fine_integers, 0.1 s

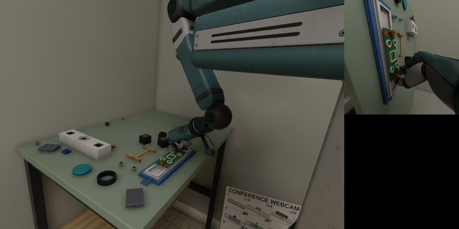R 372 6 840, 44 -45 -78, 72 69 1, 3, tips 15 34 124, 16 61 125, 6 44 74. Base. Camera -108 387 1133, 79 -55 -26, -55 -83 8
37181,639,83967,9810,22976,-3349,275,1489,3439,12424,1558,6070,12507,594,4358,7390,0,0,0

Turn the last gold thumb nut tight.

37144,904,83776,12694,23953,-2910,0,1589,4039,12224,1658,5570,12307,594,4358,7290,-11,0,3
